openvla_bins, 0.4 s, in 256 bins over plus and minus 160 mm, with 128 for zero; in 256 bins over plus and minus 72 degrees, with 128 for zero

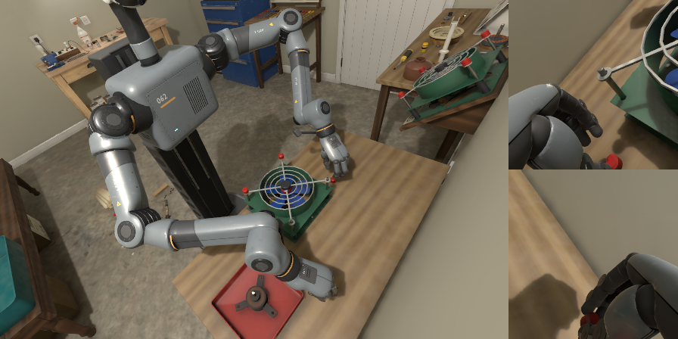R 161 297 600, 21 67 71, 93 10 -36, 10, tips 16 33 123, 25 59 125, 6 60 124, -14 43 57. L 283 3 845, 21 67 71, -44 -59 68, 30, tips 17 -23 124, 26 -70 125, 6 -70 124, -13 -41 66. Base. Camera 731, -20 -66 -72

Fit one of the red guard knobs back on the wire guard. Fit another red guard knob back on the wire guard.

105 64 148 126 120 119 1 128 128 128 128 128 128 128 128 128 128 128 127 128 128 128 128 128 128 81 128 128 128 128 128 128 128 128 128 128 128 128 128 128 128
